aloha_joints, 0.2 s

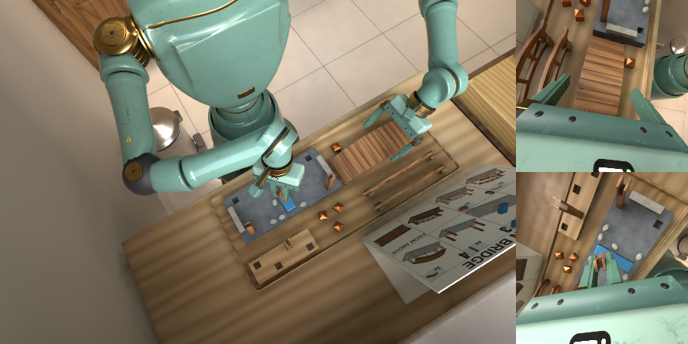R joints 89 19 -80 99 111 -126 -11, 511 -64 135, 24 -11 -96, -73 -68 -10, 15. L joints 73 63 -72 96 -93 78 -85, 496 257 86, 4 -59 -81, -100 -6 0, 110. Torso joints 292. Base. Camera 715 -136 923, -34 6 -94, 45 89 -11
[1.270, 1.098, -1.262, 1.682, -1.621, 1.360, -1.481, 1.00, 1.555, 0.332, -1.405, 1.736, 1.933, -2.201, -0.193, 0.14, 0.292, 0.000, 0.000, 0.000]

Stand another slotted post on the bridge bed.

[1.272, 1.100, -1.260, 1.685, -1.621, 1.362, -1.479, 1.00, 1.600, 0.264, -1.458, 1.738, 1.997, -2.204, 0.059, 0.00, 0.291, 0.000, 0.000, 0.000]
